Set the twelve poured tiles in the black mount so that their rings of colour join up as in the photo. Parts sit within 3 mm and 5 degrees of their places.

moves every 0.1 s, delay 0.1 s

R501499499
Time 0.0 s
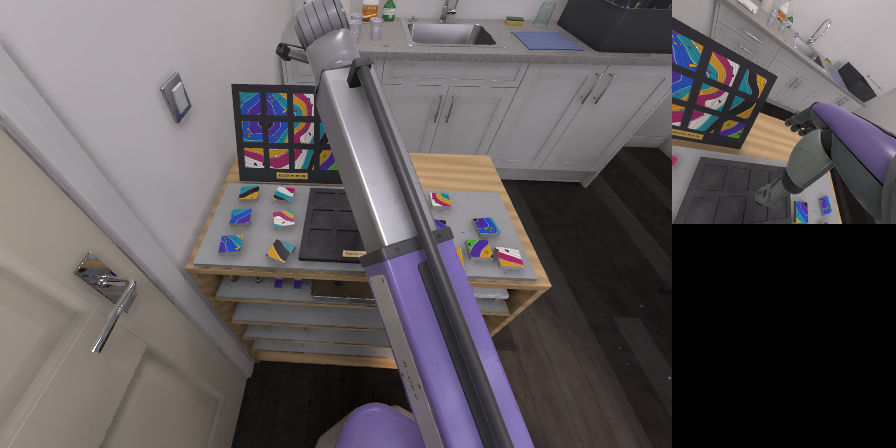C549 R502583403500600500544500590093t515490622i521603619m504605623r487605619l472601598e501545356

B495498500
B483493500
B469487500
B460483500
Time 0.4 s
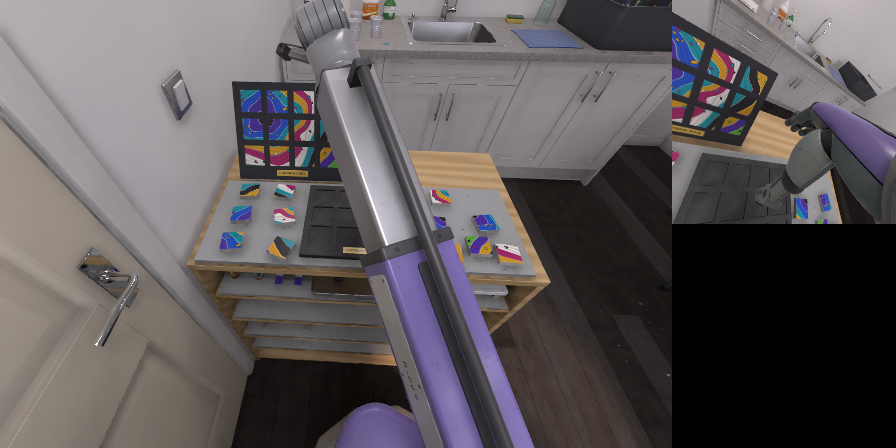C550 R503581399500600499544500590093t515490622i521603619m504605623r487605619l472601598e502543353

B460483500
B470487500
B485493500
hold
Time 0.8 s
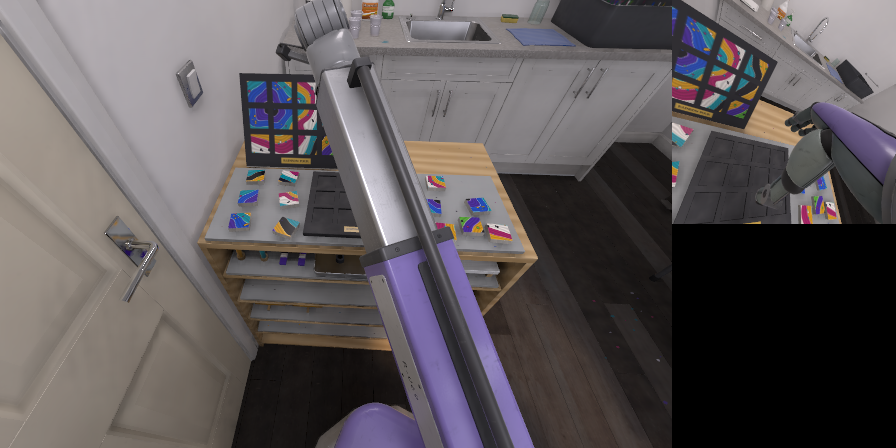C549 R504583402500600500544500590093t515490622i521603619m504605623r487605619l472601598e503545356

hold
hold
hold
hold
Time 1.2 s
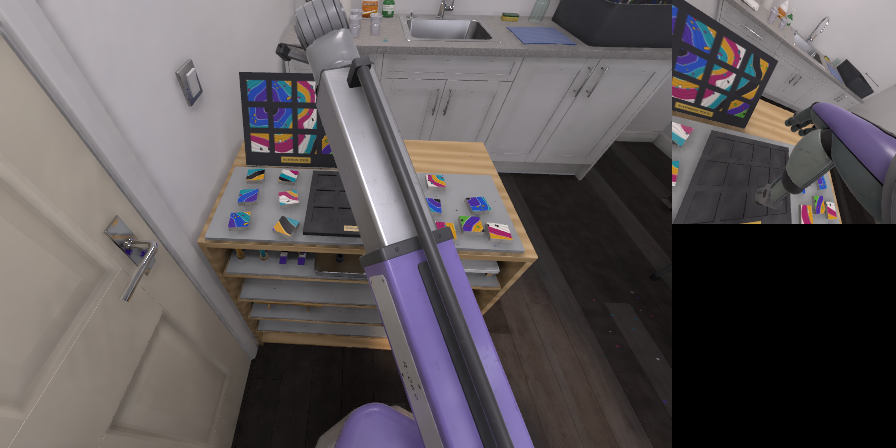C549 R504584403500600500544500590093t515490622i521603619m504605623r487605619l472601598e503545355

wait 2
R501496499e499497500
R501490499e499491500
R501482499e499483500
R501475499e499476501
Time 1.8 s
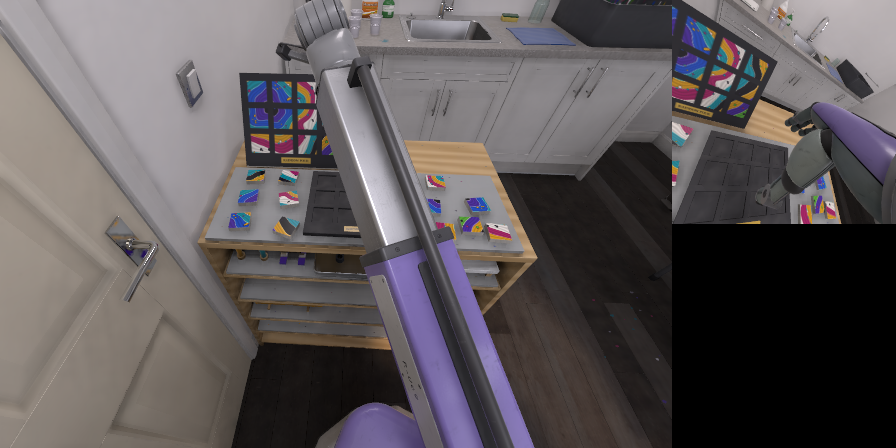C549 R504582403500600500544500590093t515490622i521603619m504605623r487605619l472601598e503543355

R501469499e499471501
R501468499e499470501
R501471499e499472501
R500473499e499474500
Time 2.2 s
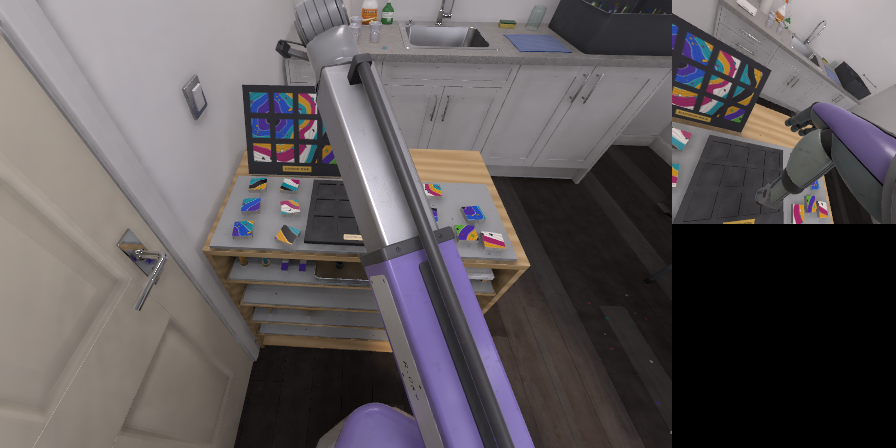C549 R505585403500600500545500589093t515490622i521603619m504605623r487605619l472601598e504547355

R500476499e498477500
R501476499e499477500
R501475499e500476500
R501478499e499479501
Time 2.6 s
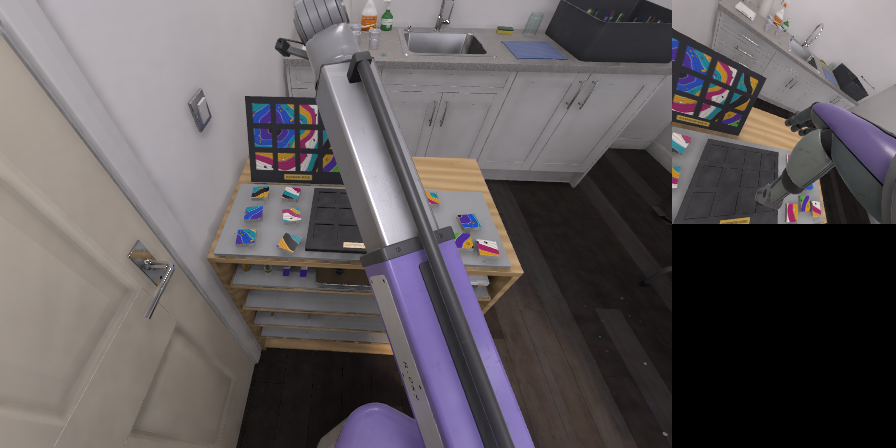C550 R505581404500600500544500590093t515490622i521603619m504605623r487605619l472601598e505543357

R501478499e499479500
R501479499e499480500
R501483499e500483500
R501491499e499491500
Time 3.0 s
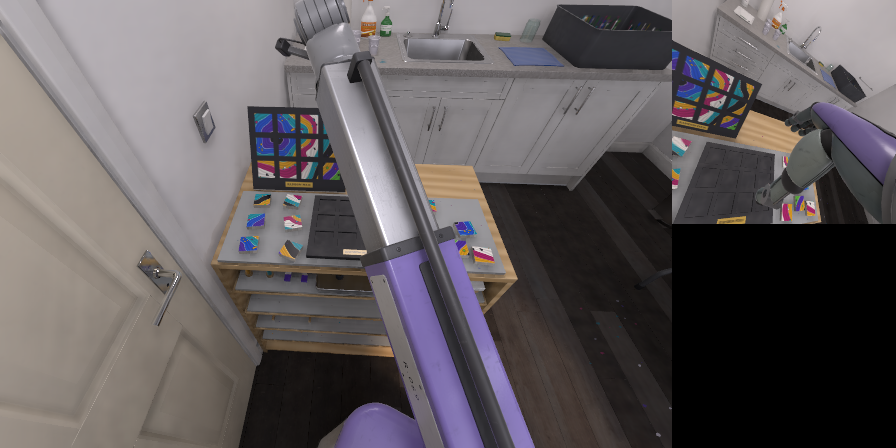C549 R505580405500600500546500589093t515490622i521603619m504605623r487605619l472601598e503542358

hold
hold
hold
hold
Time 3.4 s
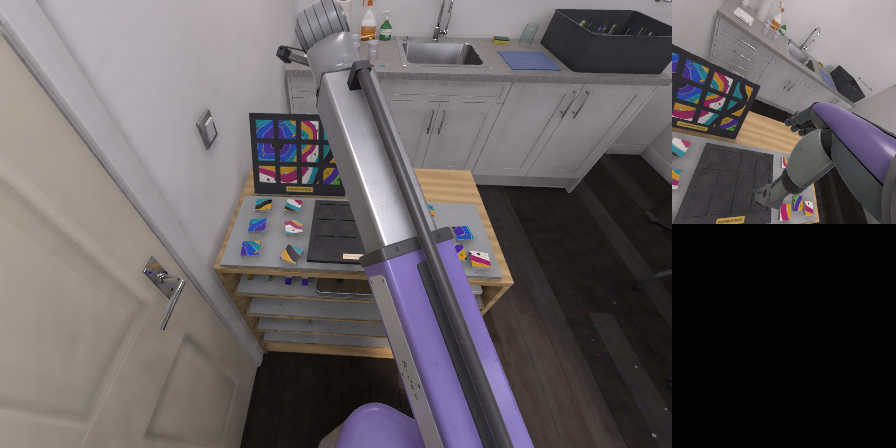C549 R506584405500600500545500589093t515490622i521603619m504605623r487605619l472601598e504546358

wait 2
Ri501500500r500496501
Rm501500500r500473503l501488505
Ri502500500m502500500r501445490l504462505
Rr503438468l508441489
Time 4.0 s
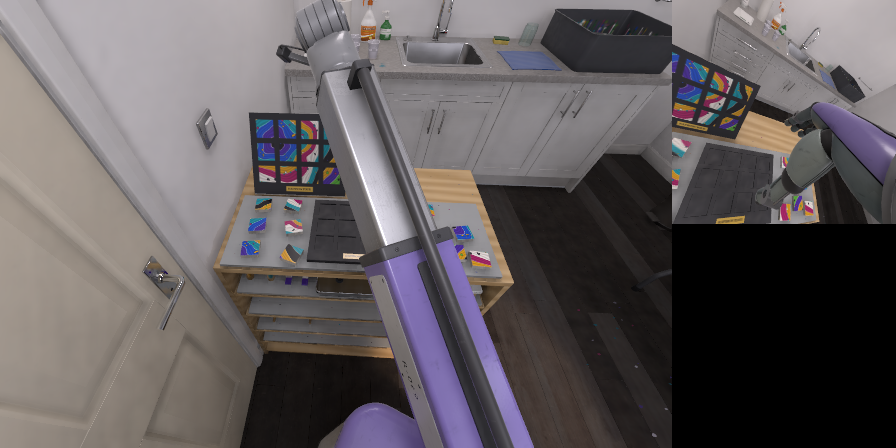C549 R506584405500600500545500589093t515490622i522603619m504605623r487598621l472599600e504546358

Rr504455457l509446470
Rr502480471l507470472
Rr501495489l504489480
Rr500499497
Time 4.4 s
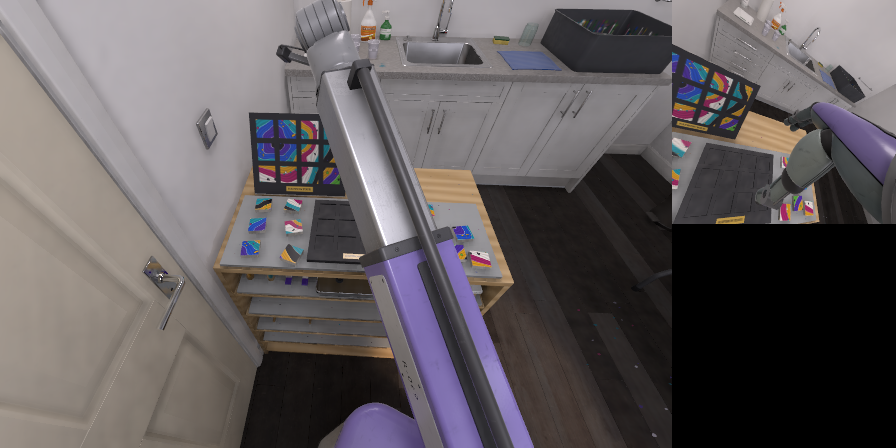C549 R506584405500600500545500589093t515490622i523603619m506605623r491533583l480536580e504546358

R500499499t500503500i500498501m500497500r500499496l502499495
R498501499t500506500i500495502m500494500
R494507499500499500500t500509500i500492502m500491500
R487516499500497500500t500510500i500490503m500489500
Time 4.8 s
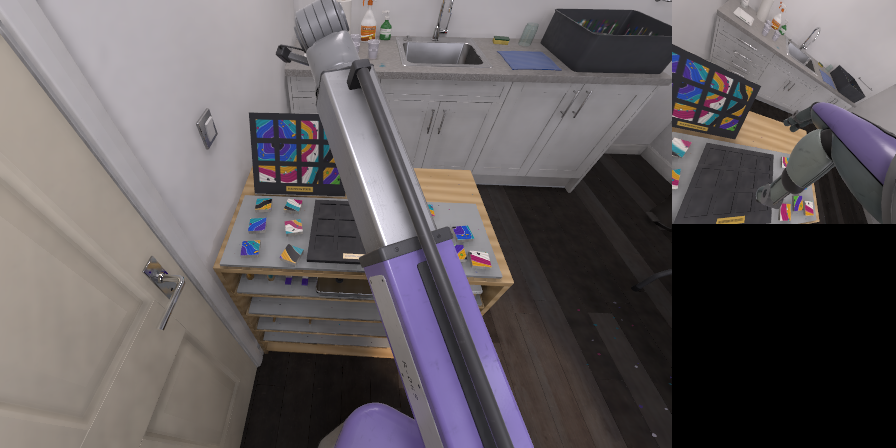C549 R505584405500600500545500589093t515493622i523601620m506602623r491532580l482533571e504546358

R480526499500495500500t500511500i500491502m500489500
R473534499500493500500t500510500i500493502m500495500
R468541500500492500500t500504500i500494501m501495500
R466544500500492501500t500501500m501496500
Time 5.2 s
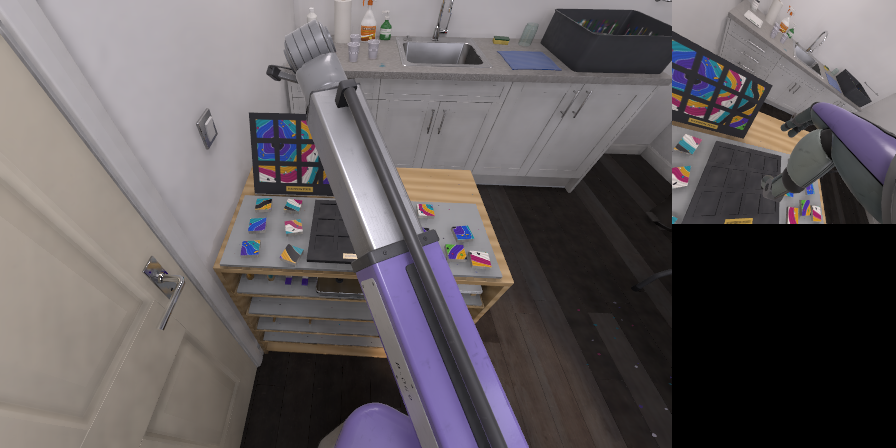C549 R498594405501600500540500592069t515506622i523590623m506590623r491532579l482533571e499554357

R466546500500492501500t500501500
R467545499500493501500t500502500m500498500
R466545499501493500500t500505500i500498500m500496500r500499498l500500499
R466545499501492500500t500499500i500502500m499500500l501500500
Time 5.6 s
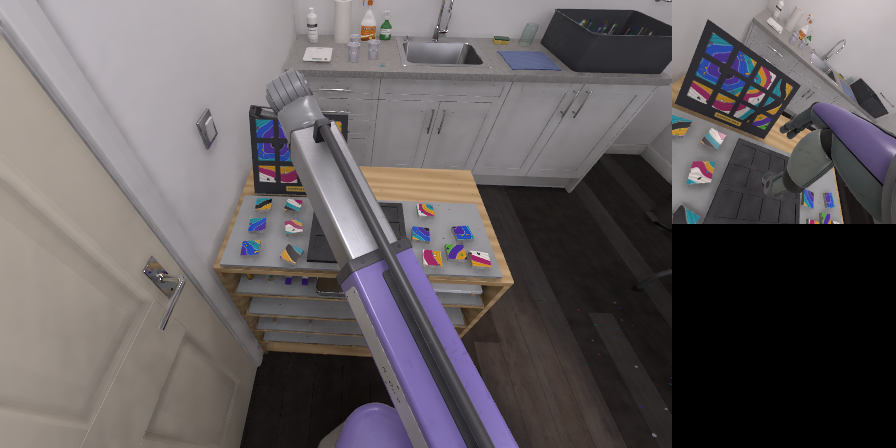C549 R485611406500600499530501595063t515508622i523587623m507586623r491532579l482533571e491569357

R466545500500492501500t500502500i500501500m500499500
R467545500500492501500t500499500m500502500r500500499l500500501
R467544500500493501500i500499500
R466544499500492500500
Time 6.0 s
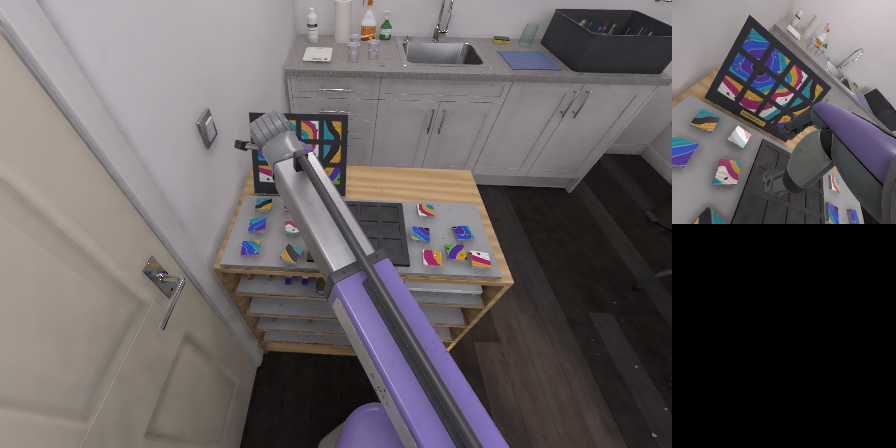C549 R471630406500600500520500598061t515510622i523587623m506585623r491531578l482532570e481585357

R466545500500492501500
R466545500501492501500
R467545500501493501500
R467544500500492500500
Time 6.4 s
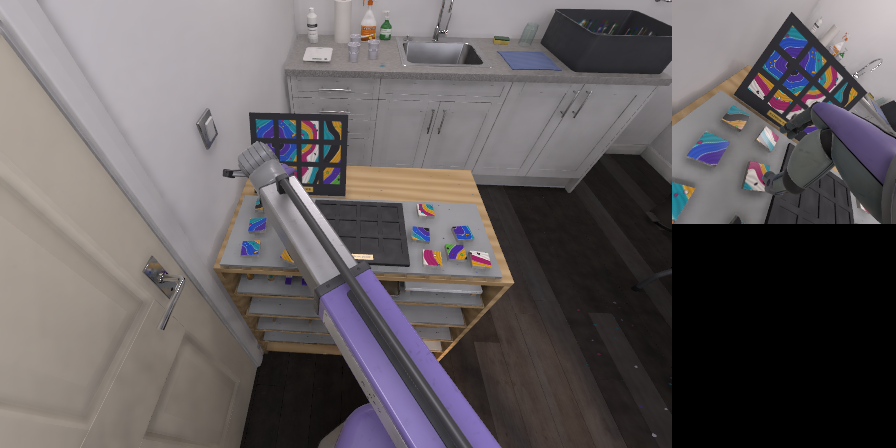C549 R458648406500600500509500600062t515509622i523586623m506586623r491531578l481532570e472600357

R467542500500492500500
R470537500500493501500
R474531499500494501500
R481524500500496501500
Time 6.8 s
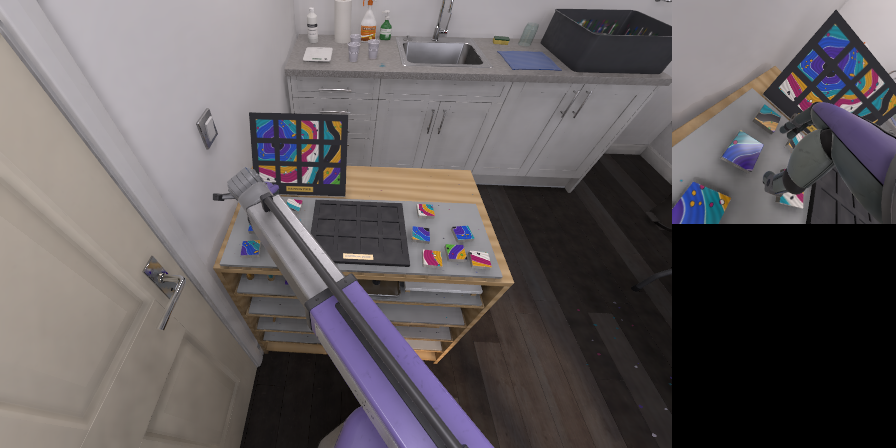C549 R444664406501600500499500600062t515509622i523586623m506586623r491531578l481532570e463614358

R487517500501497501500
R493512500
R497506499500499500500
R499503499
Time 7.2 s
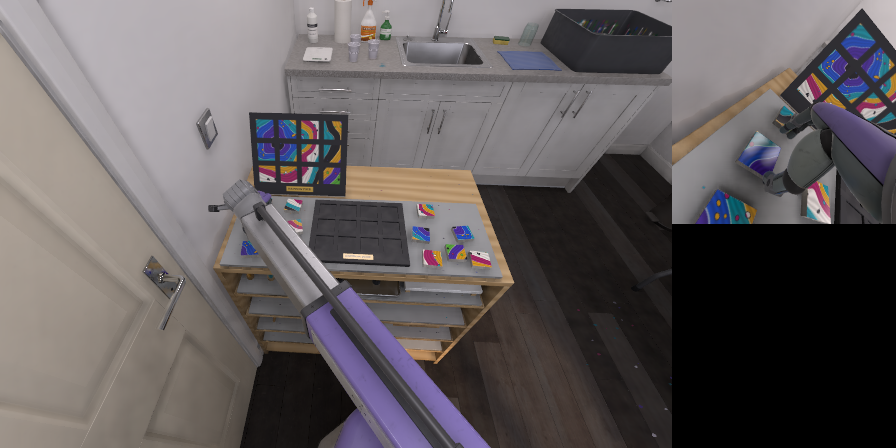C549 R438673407500600500495500600062t515509622i523586623m506586623r491531578l481532570e459622358

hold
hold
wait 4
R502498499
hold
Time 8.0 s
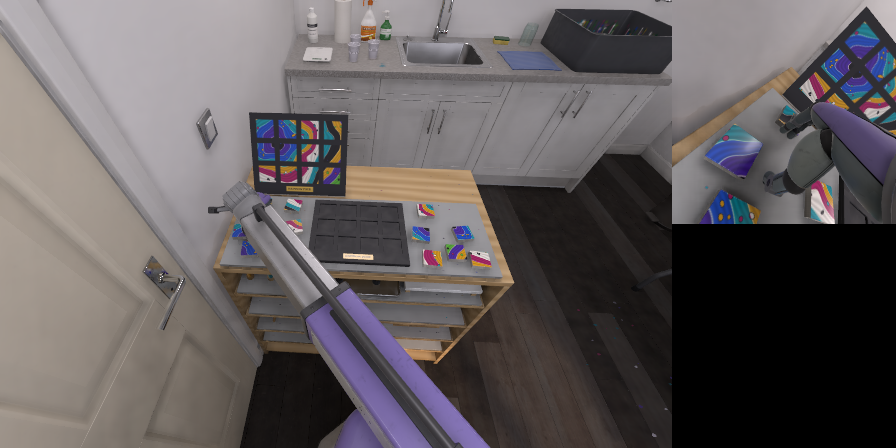C549 R438674407500600500494500600062t515509622i523586623m506586623r491531578l481532570e458622359

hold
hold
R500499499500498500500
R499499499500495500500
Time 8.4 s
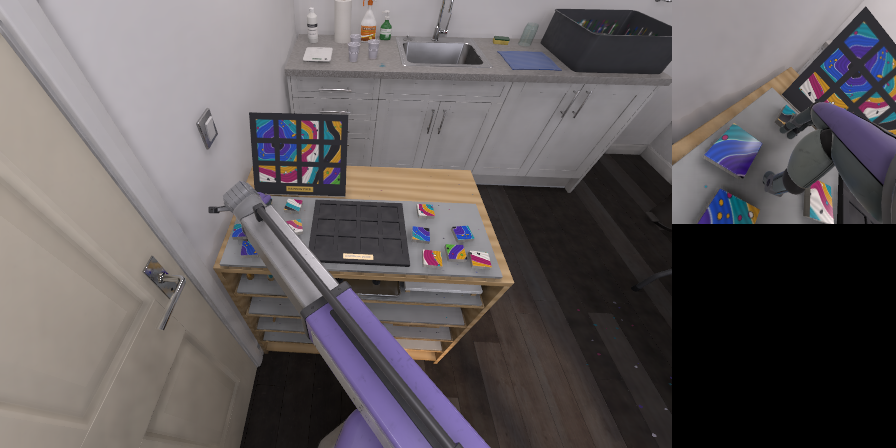C549 R438674406500600500494500600062t515509622i523586623m506586623r491531578l481532570e459622359

R497498498500487500500
R495498497500479501500
R494499495500471501500
R492499495500465501500
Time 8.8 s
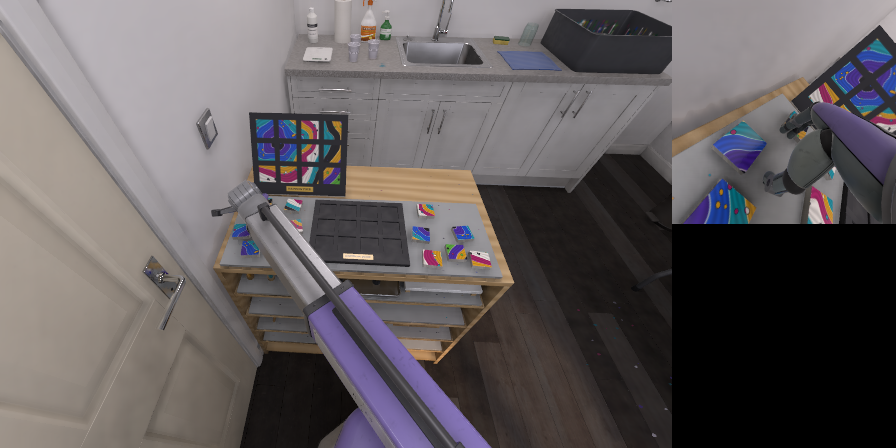C549 R437673406500600500474500597062t515509622i523586623m506586623r491531578l481532570e461622359

R492499495500462500500
R491498495500462501500
R491499495500462501500
R491499495500462501500
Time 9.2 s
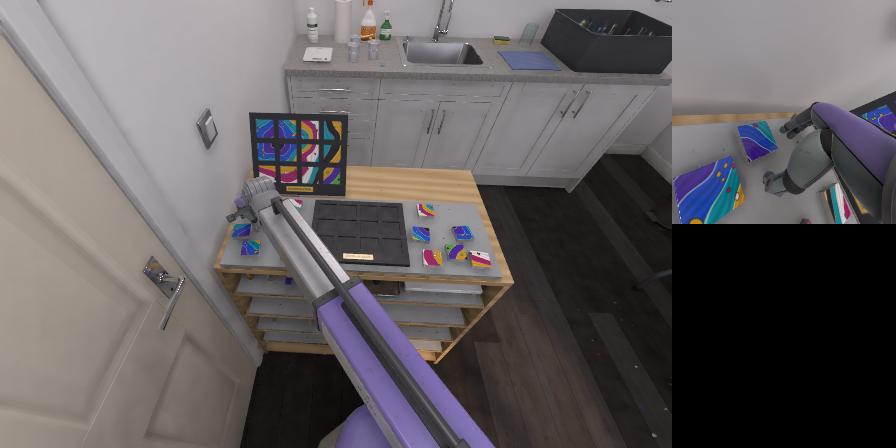C549 R433673404501600500431501573062t515509622i523586623m506586623r491531578l481532570e468622364

R491499495500461501500
R491498495500462501500
R491498495499464501500
R492499495499468501500
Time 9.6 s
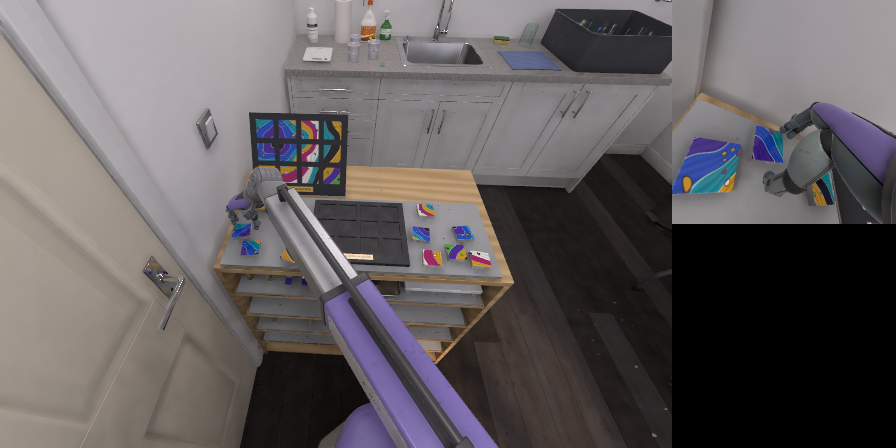C549 R429673402500600501405500530062t515509622i523586623m506586623r491531578l481532570e470622373

R495499496499475500500
R497499497499481500500
R498499498499489500500
R499499499500494500500
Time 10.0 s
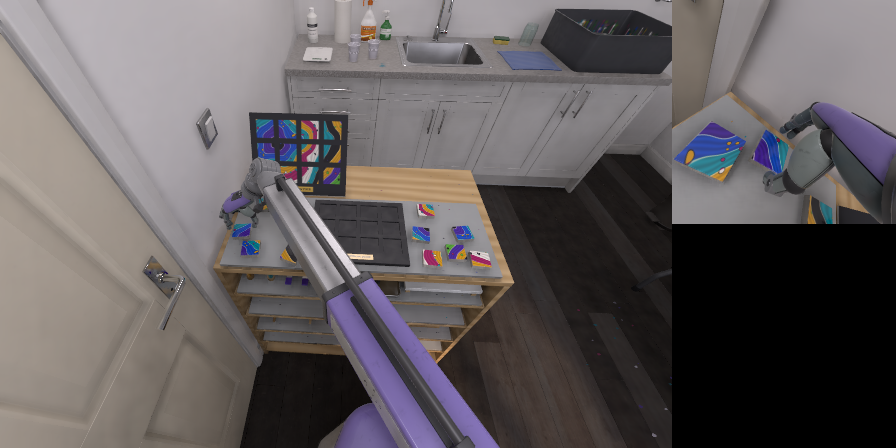C549 R427673401500600500400500498062t515509622i523586623m506586623r491531578l481532570e467622382

hold
hold
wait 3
R499504500
R497509500
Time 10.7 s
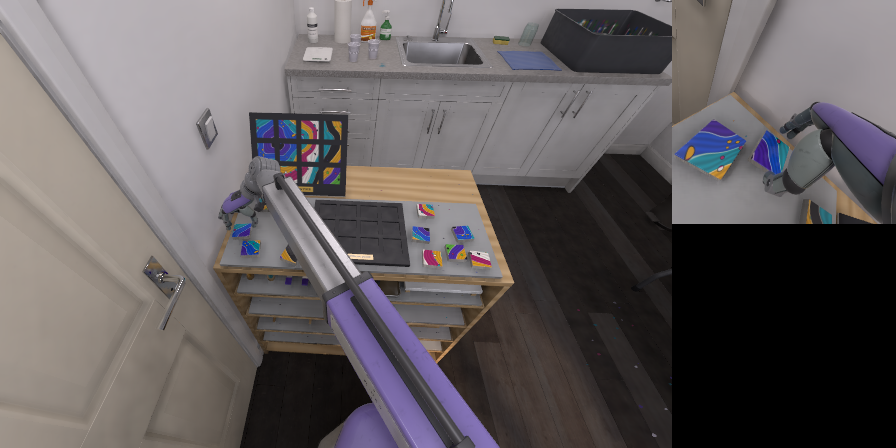C549 R426674401500600500400500495062t515509622i523586623m506586623r491531578l481532570e467622383

R497512500
R499511499
R500508499
R501504499
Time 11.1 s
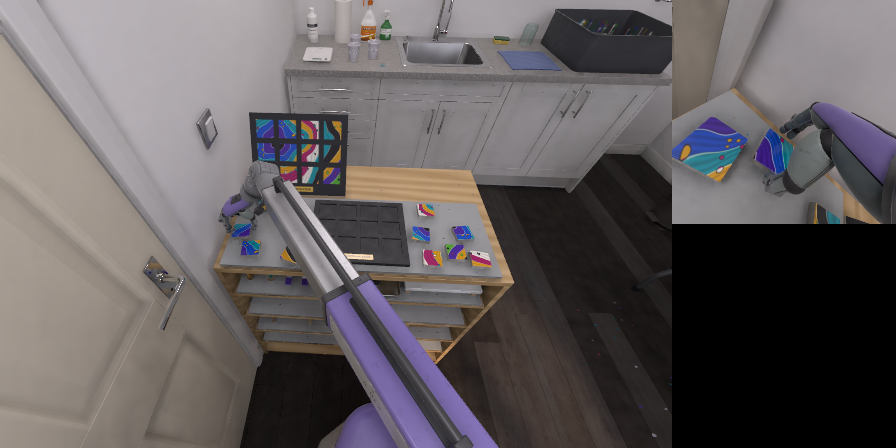C549 R425678401500600500400500495062t515509622i523586623m506586623r491531578l481532570e466626384

R501501500
hold
hold
R500499499
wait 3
